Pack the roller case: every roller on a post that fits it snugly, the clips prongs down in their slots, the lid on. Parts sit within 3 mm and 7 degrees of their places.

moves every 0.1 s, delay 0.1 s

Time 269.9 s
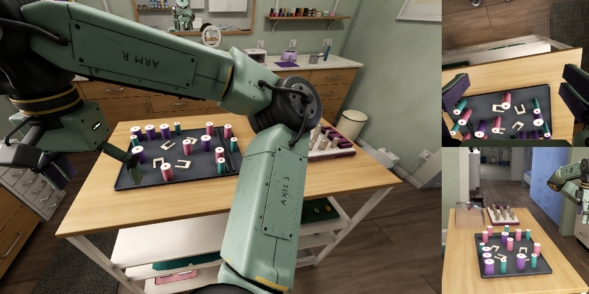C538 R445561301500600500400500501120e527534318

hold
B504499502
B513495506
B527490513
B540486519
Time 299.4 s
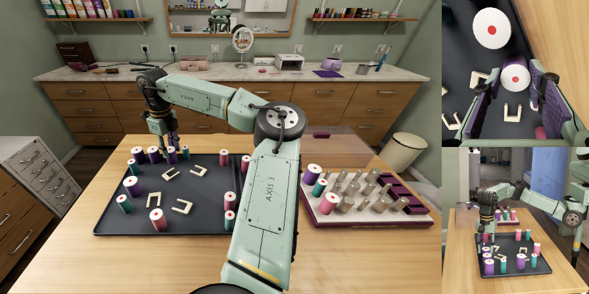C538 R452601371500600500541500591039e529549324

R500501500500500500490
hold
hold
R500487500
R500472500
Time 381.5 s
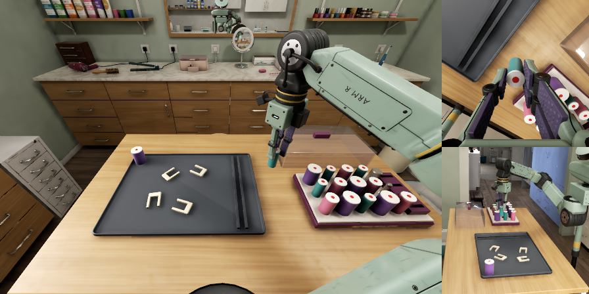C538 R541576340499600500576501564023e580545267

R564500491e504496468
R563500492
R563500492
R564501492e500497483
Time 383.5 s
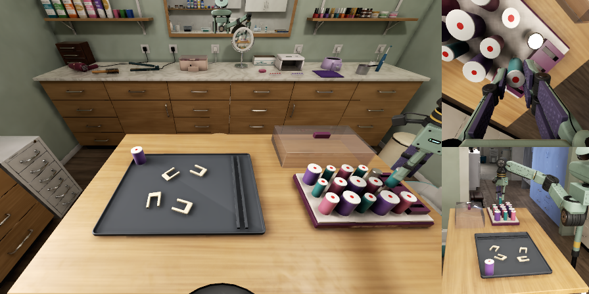C538 R622585329500600500577500564023e585551251

R500528500500500500510
R500518500
hold
R500500500
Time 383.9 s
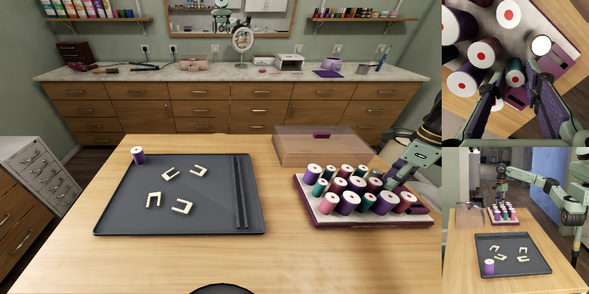C538 R622595329500600500577500564033e587556249

hold
hold
R500486501
R496472501500500500519
R476470505
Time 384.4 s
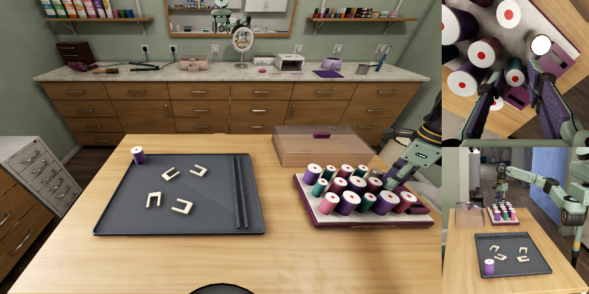C538 R622594329500600500577500564033e587555249

R455476509
R442488512500499500500
R437496513
R434501514
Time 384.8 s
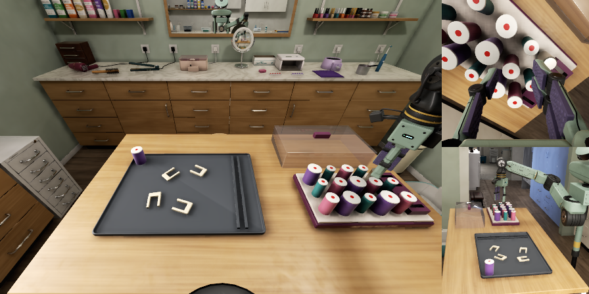C538 R606583333501600500577499564052e585549249

R435501514
R434501514500499501500
R433501514
R435501514500499501500
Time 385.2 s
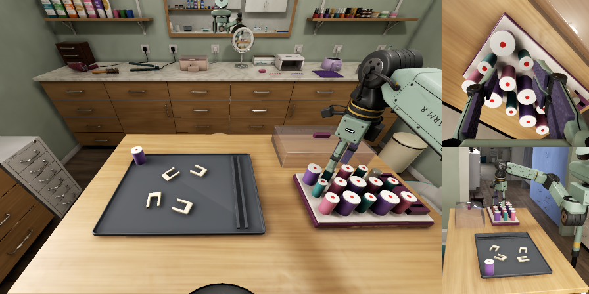C538 R577583338501600500576499565052e584547252

R435501513
R435501513500498501500
R435501514
R433501515500498501500
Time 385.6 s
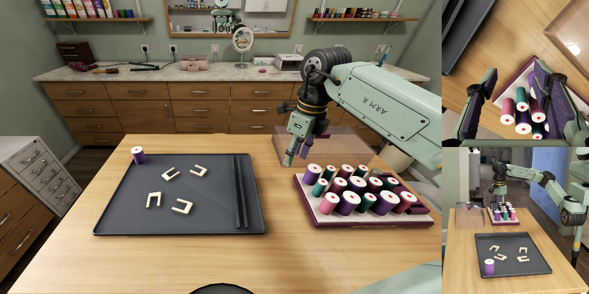C538 R550583344501600500575499566052e581543262

R434501514
R436501513500499501500e483500542
R435501513500498501500e481505546
R434502514
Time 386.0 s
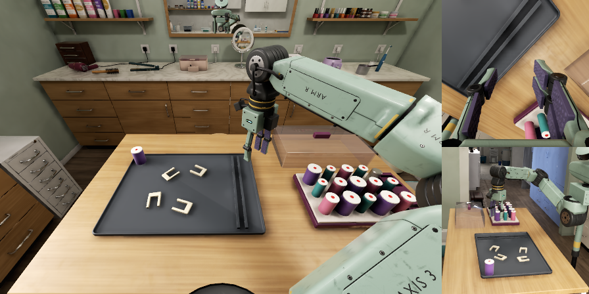C538 R521583350501600500573499568052e573540279

R434501514501499501500e469496543
R436500514501499501500e468506546
R435501514500498501500e463507546
R434502514e457500541
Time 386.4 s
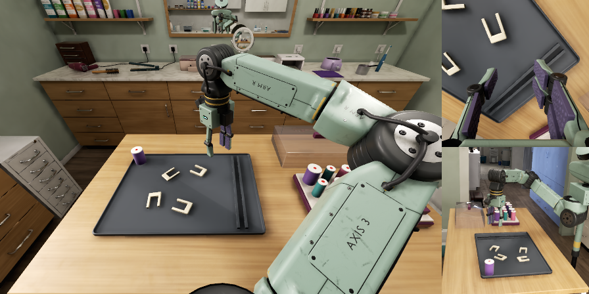C538 R493584356500600500572500569052e561540299

R436501513501499500500e454496534
R434500514
R436501514501499501500
R435501514
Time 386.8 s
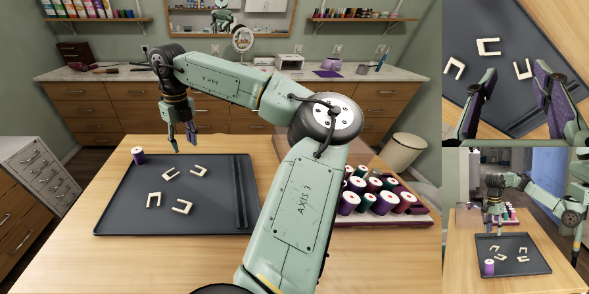C538 R465584361501600499571500571052e540540315

R435501514
R435502514501499500500
R439505513
R452509511
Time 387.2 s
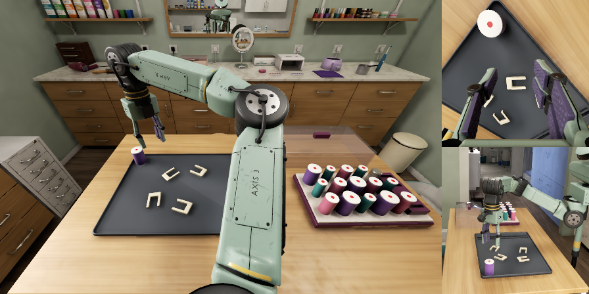C538 R437585367501600499570500572052e514540325

R468512508
R485509505
hold
hold
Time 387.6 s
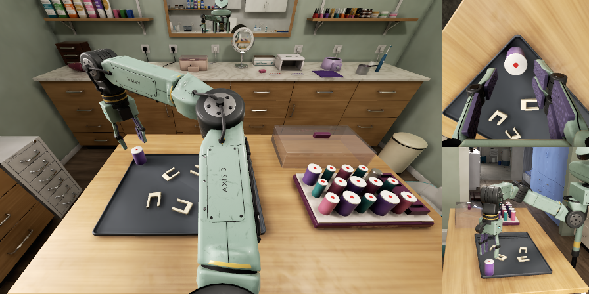C538 R421589370501600499570500572052e499544327

hold
R500512501
R500523501
R501526501
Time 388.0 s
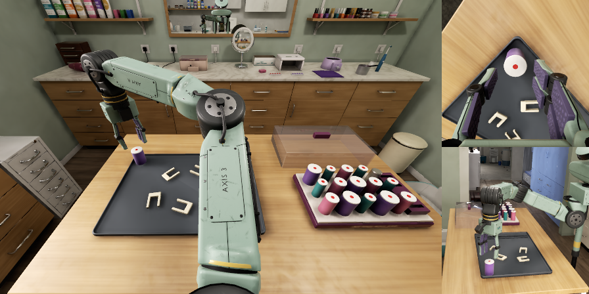C538 R422591370500600500570500572052e500544328

R501520500
R500513500
R500507500500500500479
R500503500
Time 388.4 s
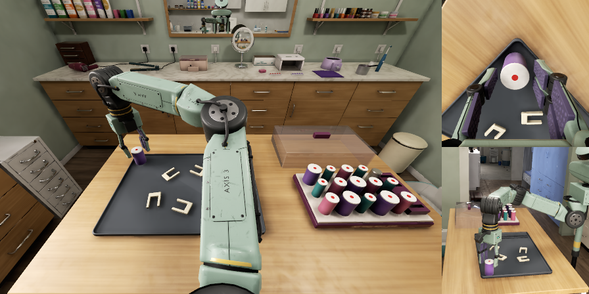C538 R422600371500600500570500572052e501548329

R500502500
hold
hold
hold
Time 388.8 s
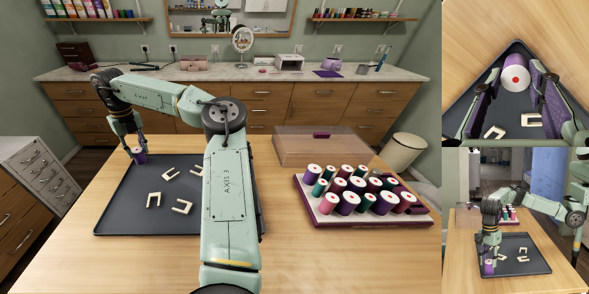C538 R422601371500600500570500572039e501549329

hold
R500487500500500500490
R500471500
R502453499
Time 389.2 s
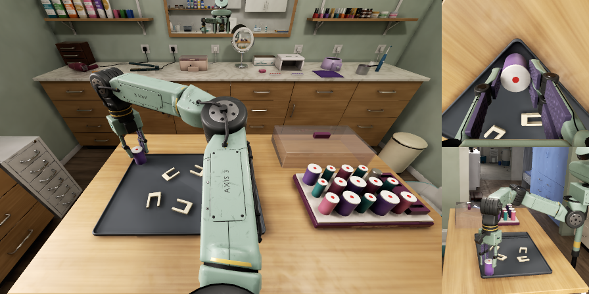C538 R422599371500600500570500572038e501548329

R508446499
R527454496
R548471493
R562487492
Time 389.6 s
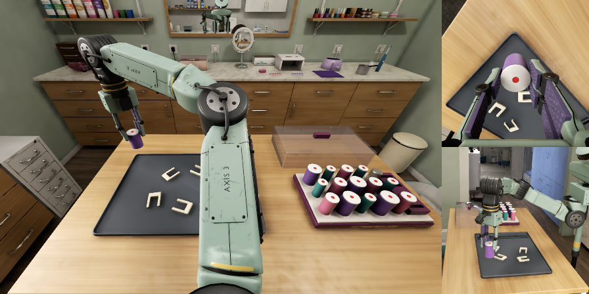C538 R427579370500600500570499572038e502539325

R564497491
R564500491
R565500491
R565501490
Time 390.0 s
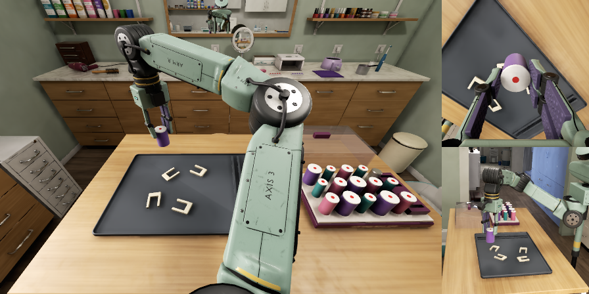C538 R453575366500600501570499572038e528536318

R565501490
R564501491
R565501491
R566501491
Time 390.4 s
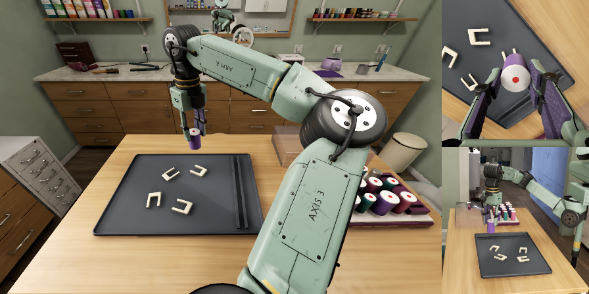C538 R481575362500600501570500572038e549537307

R566501490499500500500
R563501490
R564500491
R566500491
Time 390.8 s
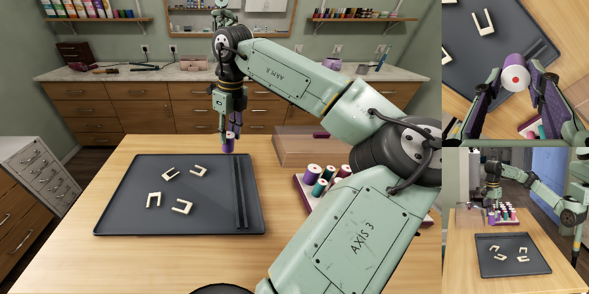C538 R508575358499600500570500572038e566541293

R564500491
R564501491
R565500491e515501468
R564500491e511495467
